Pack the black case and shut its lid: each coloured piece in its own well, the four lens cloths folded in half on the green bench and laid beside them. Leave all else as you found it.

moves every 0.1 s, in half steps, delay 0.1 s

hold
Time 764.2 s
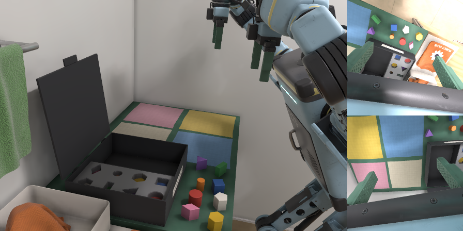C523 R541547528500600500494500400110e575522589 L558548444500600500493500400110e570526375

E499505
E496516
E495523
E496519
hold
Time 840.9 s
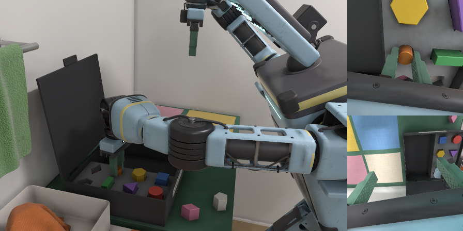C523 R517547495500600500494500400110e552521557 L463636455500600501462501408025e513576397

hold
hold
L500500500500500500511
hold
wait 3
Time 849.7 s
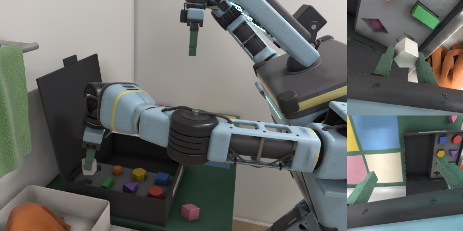C523 R517547495500600500494501400110e552521557 L443622442480598498509500400039e513569394

L486506501
hold
L500500500
hold
hold
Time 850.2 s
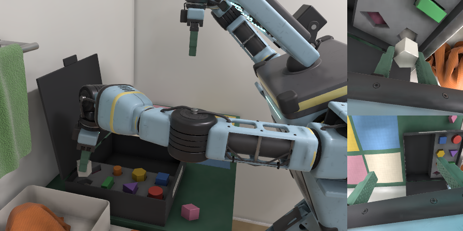C523 R517547495500600500494500400110e552521557 L441623442480598498509500400039e513570396

L500502500
L500504500
L500508500
L502510500
L502510500
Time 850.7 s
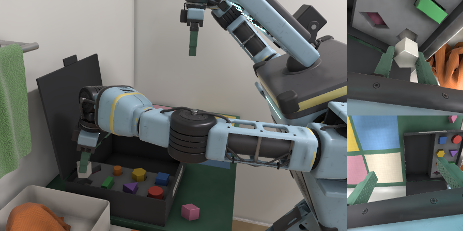C523 R517547495500600500494500400110e552521557 L441625442480598498509500400039e513571396

L500510500
L500510500502500498500
L500510500
L500510500
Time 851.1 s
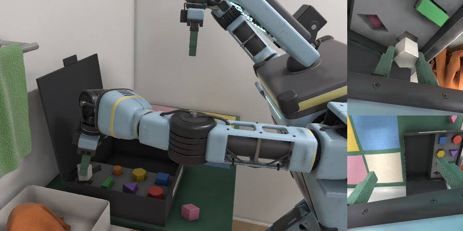C523 R517547495500600500494500400110e552521557 L441627442481598499509501400039e513572396

L500510502
L500512502
L500512500
L500510500
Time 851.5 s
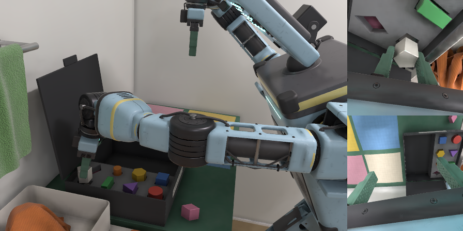C523 R517547495500600500494500400110e552521557 L441629442481598499509501400039e513574396

L500510500
L502510500
L502510500
L500510500
